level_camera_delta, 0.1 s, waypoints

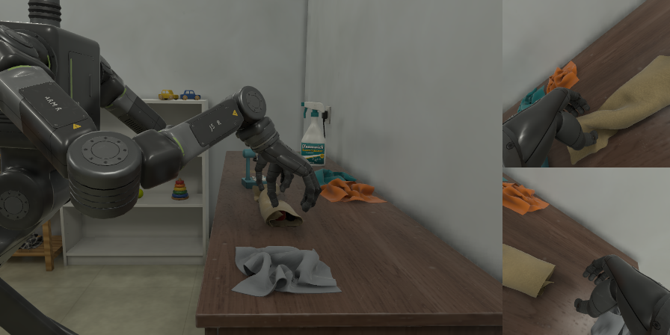R 83 225 823, -2 99 13, 100 2 3, 46, tips 15 17 125, 21 78 126, 4 79 125, -13 76 122, -27 78 109. L 63 264 1119, -4 100 -6, -100 -4 -3, 44, tips 15 -18 124, 21 -77 125, 4 -77 125, -12 -78 122, -28 -80 110. Base. Camera 1108, 0 18 98, 100 -1 0

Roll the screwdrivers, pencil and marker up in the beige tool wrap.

R495510495511500498493t500504499i500495499m500495500r500498500l500499500 L496490504502500499501t499501500i500499500m500502500r500500500l500500500 B500500500
